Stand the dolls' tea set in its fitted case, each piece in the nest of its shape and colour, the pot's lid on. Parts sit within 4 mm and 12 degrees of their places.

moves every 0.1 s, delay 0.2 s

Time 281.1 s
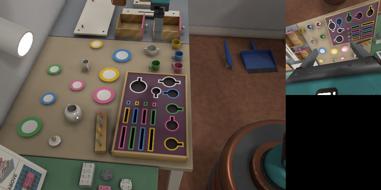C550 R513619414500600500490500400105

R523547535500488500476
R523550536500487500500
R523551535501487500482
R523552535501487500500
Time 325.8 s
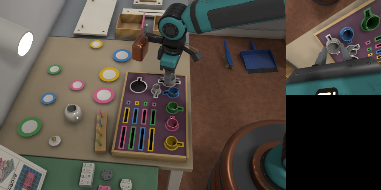C550 R524673411500600500466500406041

hold
hold
hold
R500499499500500500511
hold
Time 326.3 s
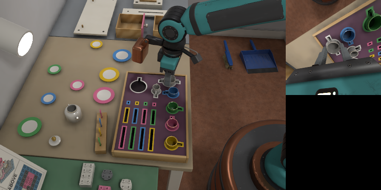C550 R523674411500600500466500406041

hold
hold
R499492499500501500500
R496480498500502501500
R485470493501507502500
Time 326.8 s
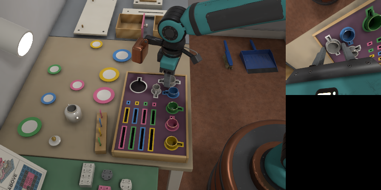C550 R523674411500600500466500406052

R469467486502514503500
R453471480502521504503
R441478475503526505500
R435485473503528505504
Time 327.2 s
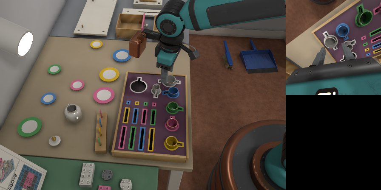C550 R519667409498600501460500409052

R432491472504528505500
R431495471504528505504
R431498471505528505500
R432501471505528505500
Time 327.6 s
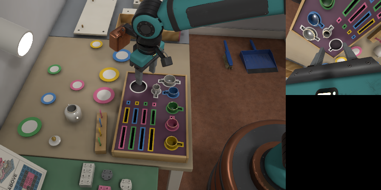C550 R496661400494600507432501427063

R432504471505527505500
R433506472506527504500
R433507472506527503500
R434509473506527503500
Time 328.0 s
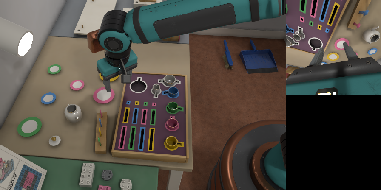C550 R477661392493599513414501449063

R436511473506527503500
R444513476505524502500
R455514481504518501500
R469512487502511501500
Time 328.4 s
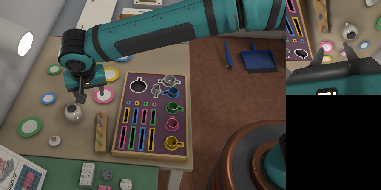C550 R453665382496597523402500480063

hold
R493503497
hold
R500500500
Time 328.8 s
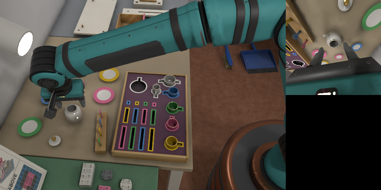C550 R443669378498597526400500493063

hold
R501500500
R501508500
R501518501
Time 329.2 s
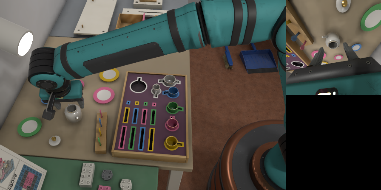C550 R442669377498597526400500493063

R501523501
R501522501
R501515500
R501508500
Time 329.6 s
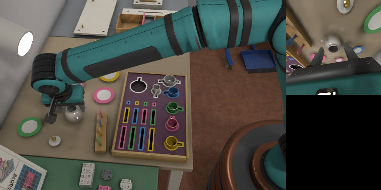C550 R442676378498597526400500493063

hold
R501501500
hold
R501499500500499500482
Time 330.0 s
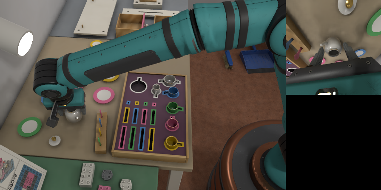C550 R442678378498597526400500493063

hold
hold
hold
R504494502500501500492
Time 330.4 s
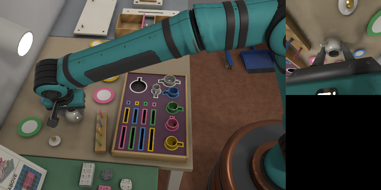C550 R443678378498597526400500492050

R509486504500502500500
R520479510500507500500
R535477518500513500500
R548478524500518500500
R556481528500521500500
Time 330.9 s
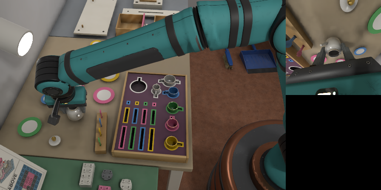C550 R445675379499597526400500495050

R560484530500522500500
R562486531500523499500
R562488532500523499500
R562489532500523499500
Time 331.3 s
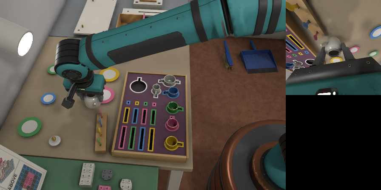C550 R461669387504597525401499516050

R562492531501522499500
R560494530501522499500
R552500526501519499500
R540506520500514500500
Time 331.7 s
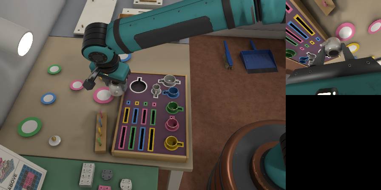C550 R481666397510597523409500541050

R526509513500508500500
R514506507
hold
hold
